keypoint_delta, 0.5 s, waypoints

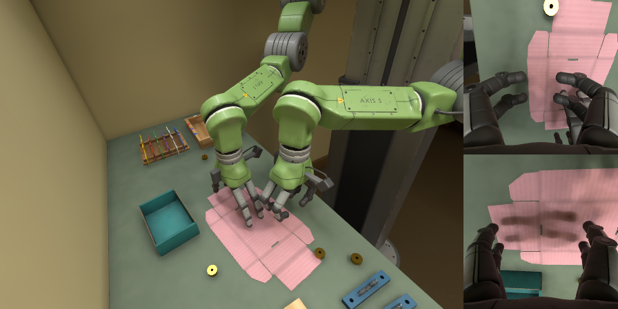R -46 458 418, -1 100 3, 59 3 -81, 126, tips 18 -74 147, 18 74 147, -18 74 147, -18 -74 147. L 79 441 367, -7 100 -6, -81 -9 -58, 40, tips 18 28 131, 18 -28 131, -18 -28 131, -18 28 131. Base. Camera 491, -7 59 80, 99 13 0

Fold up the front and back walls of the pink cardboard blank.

R500520501499500499498500498 L503510504500499501500499501t500500500i500500501m500500501r500500500 B500500500
